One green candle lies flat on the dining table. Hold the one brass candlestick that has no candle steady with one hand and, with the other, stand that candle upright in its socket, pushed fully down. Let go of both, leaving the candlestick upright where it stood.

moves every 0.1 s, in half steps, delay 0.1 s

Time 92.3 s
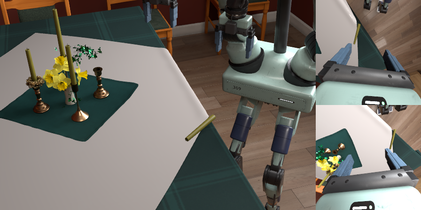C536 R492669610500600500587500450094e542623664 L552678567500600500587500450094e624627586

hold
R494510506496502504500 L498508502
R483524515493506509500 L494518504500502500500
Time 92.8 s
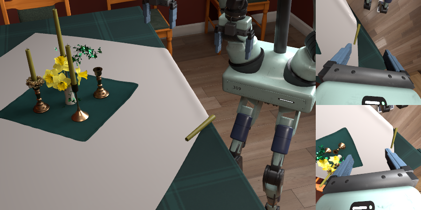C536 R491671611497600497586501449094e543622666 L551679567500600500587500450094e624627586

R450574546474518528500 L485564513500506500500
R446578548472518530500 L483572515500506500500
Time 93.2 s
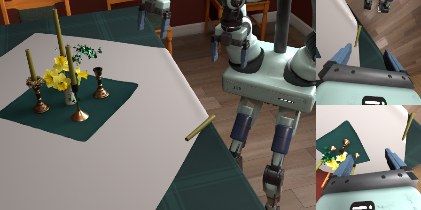C536 R482684619480597484579506440094e551621674 L549690569500600500585500447094e622627586

R444578547472520532500 L479576518500506500500
R444578547472518532500 L479578518500506500500
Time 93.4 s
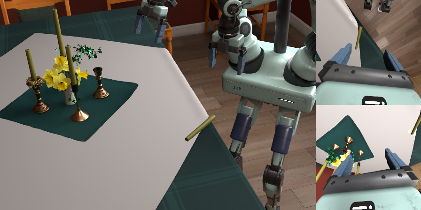C536 R477690623470593478575509434094e555621677 L547697571500600500584500445094e620628585

R441576545472520532500 L479576518500508500500
R441576543472520532500 L479578518500508500500
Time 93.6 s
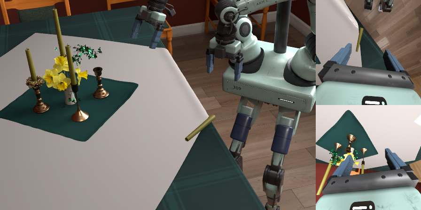C536 R472697627460588473570510429094e557621679 L545704573500600500583500444094e618629585

R441576541472520530500 L479576516500508502500
R441578541472520530500 L479578516500506502500
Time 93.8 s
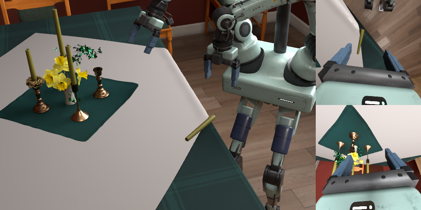C536 R467704631451581468565510424094e556622679 L543710574501600500581500442094e615630585

R439578539474520530500 L481576516500506500500
R439576537474520530500e414526507 L481574518500506500500
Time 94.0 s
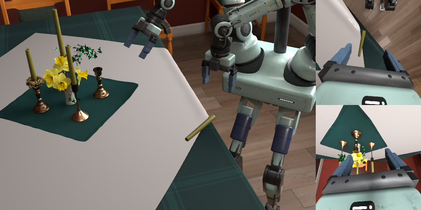C536 R462711634442573465559509420094e552623681 L542717575500600500580500440094e612632584

R444570529478518528500e410522473 L483566515500506500500
R453560520480514524500e414514427 L485554513
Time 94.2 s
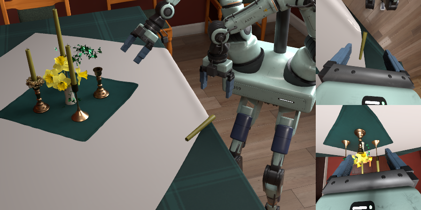C536 R457717638434565464553508416094e545625683 L540724577500600500579500439094e608634584

R459548513484512521500 L489542509500504500500
R463540511485510519500e419522318 L491538507500504500500
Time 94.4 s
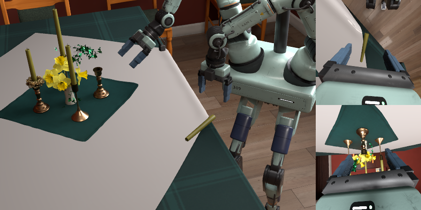C536 R453723639428559463549506413094e538627678 L539728578500600500578500438094e606635584

R458542505484510521500e408552297 L491534507
R452554504480512522500e393590316 L491536507500504500500
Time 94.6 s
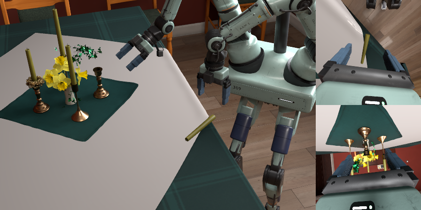C536 R450726640423553463546505412094e531627664 L538731579500600500578500437094e604636584

R456558502480512520500 L493530507
R464548501485510517500 L494524506
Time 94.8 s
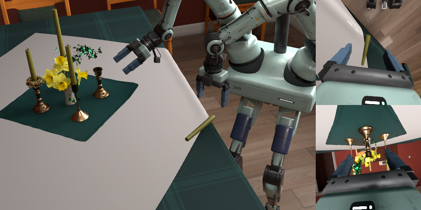C536 R446730641419546463543503410094e522634647 L537734579500600500577500436094e602638584

R480528498491508513500 L496514504
R490512497 L498508502
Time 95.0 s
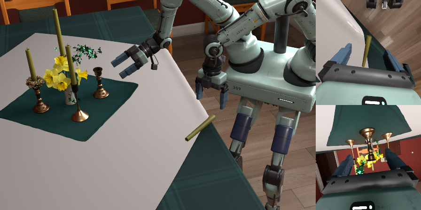C536 R443735641416540463540501408094e515642638 L536736580500600500577500436094e601639584

R496506496
R496502498
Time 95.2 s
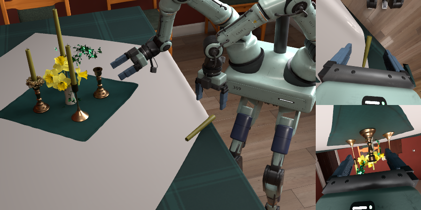C536 R442736640415538464539500408094e512646636 L536737580500600500577500436094e600639584

hold
L500500500500502500500
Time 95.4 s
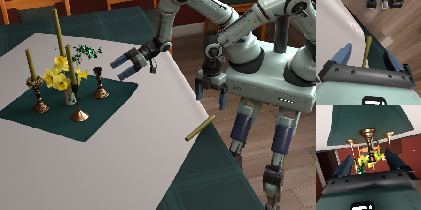C536 R442736640415538464539500408094e512646635 L536737580500600500577500436094e600639584

R500500500498500500500
hold
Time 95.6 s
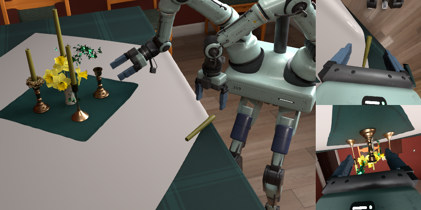C536 R442736640415538464539500408094e512646635 L536737580500600500576500435094e600639584

hold
R498502498500500500476 L500504498500500500476
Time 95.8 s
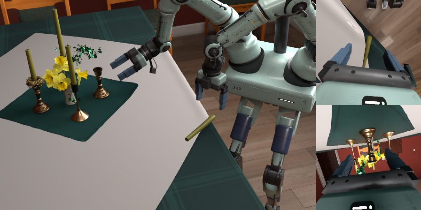C536 R442736640414537464539500408094e512646636 L536737580500600500576500435094e600639584

R483510489 L493520493
R462520477 L487540483
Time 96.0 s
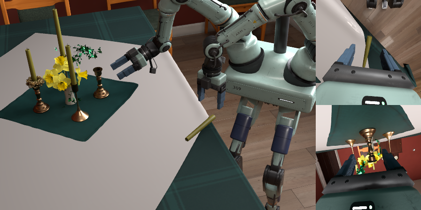C536 R442736640414537464539500408077e512646635 L536737580500600500576500435074e600639584

R435532465 L482566475
R418540458500500500474 L482582473500502500474
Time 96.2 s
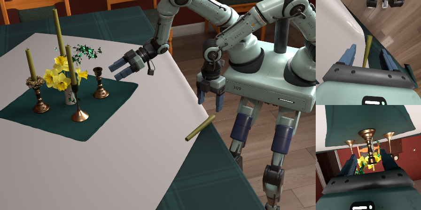C536 R438738638414537464539500408070e511648634 L535741578500600500576500435070e598641583

R423538462 L486580481
R435532469 L493566491
